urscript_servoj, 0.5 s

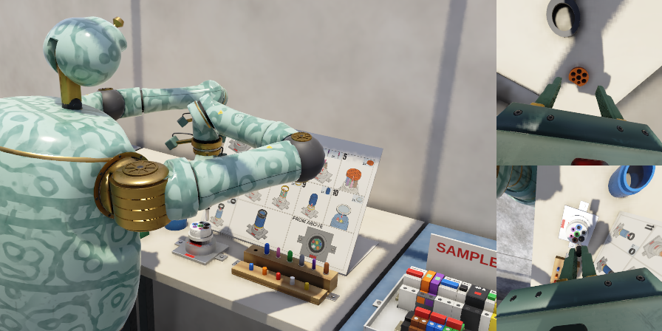R joints 104 22 -87 116 -122 114 -77, 390 -42 135, 0 -1 -100, 72 70 -1, 10. L joints 94 26 -82 57 119 -112 14, 638 236 76, 0 1 -100, 80 61 1, 65. Torso joints 278. Base. Camera -456 -1060 748, 64 67 -37, 73 -69 2
servoj([1.8069, 0.3774, -1.5127, 2.0171, -2.1354, 1.9873, -1.3509]) # right
rq_move(232) # right
servoj([1.6388, 0.4543, -1.4261, 0.9881, 2.0693, -1.9620, 0.2472]) # left
rq_move(105) # left
set_torso([0.278])
set_base([0.000, 0.000, 0.0000])

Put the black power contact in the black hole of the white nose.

servoj([1.7731, 0.3743, -1.5236, 1.9973, -2.1455, 1.9544, -1.3532]) # right
rq_move(238) # right
set_base([0.000, 0.000, -0.0005])
